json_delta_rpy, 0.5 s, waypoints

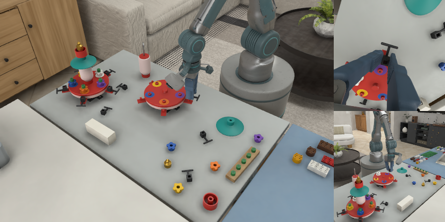R 408 -109 832, 1 0 -100, 95 32 1, 17. Base. Camera 1216 465 1640, -56 -49 -67, -64 77 -3

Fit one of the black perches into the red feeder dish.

{"arm": {"position": {"x": -1.5, "y": -5.4, "z": -2.1}, "rotation": {"roll": -0.3, "pitch": 0.2, "yaw": -1.1}, "grip": 0.00}, "base": {"forward": 0.1, "left": 0.1, "turn_left": 0.0}}
